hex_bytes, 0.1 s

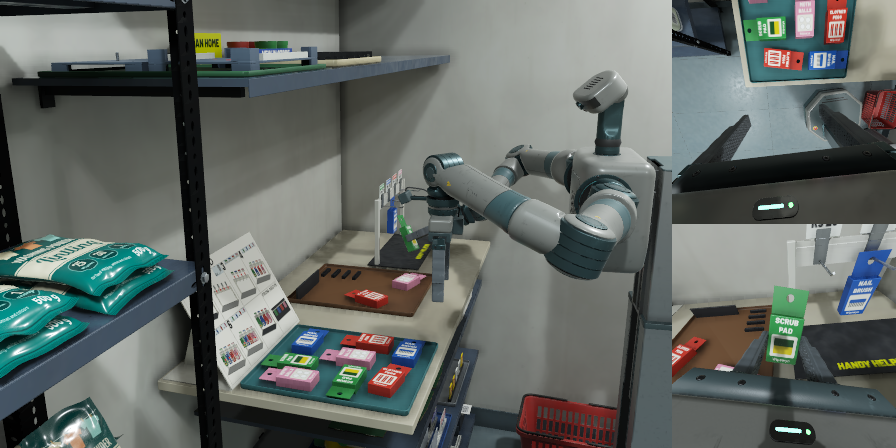R 259 657 2221, -84 46 29, 41 20 89, 57. L 225 520 1380, 0 100 0, 24 0 97, 128. Base. Camera 788, 0 26 96, 100 2 0

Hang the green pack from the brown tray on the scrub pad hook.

8458B181380B93C77593C800800800800800800000800800800
